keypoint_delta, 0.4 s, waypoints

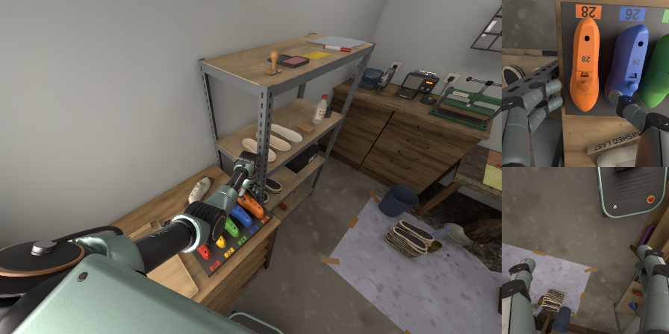R 308 743 -57, 10 100 -3, -87 10 48, 126, tips 0 -75 146, 12 74 147, -12 74 147. L -6 728 516, 0 100 0, -73 0 -68, 60, tips 0 39 145, 12 -38 146, -12 -38 147. Base. Camera 1680, 0 72 70, 100 0 0

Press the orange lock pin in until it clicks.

R500500499i500500500m500500500 L502456448496500497503500503t500501500i500500500m500500500 B500500500
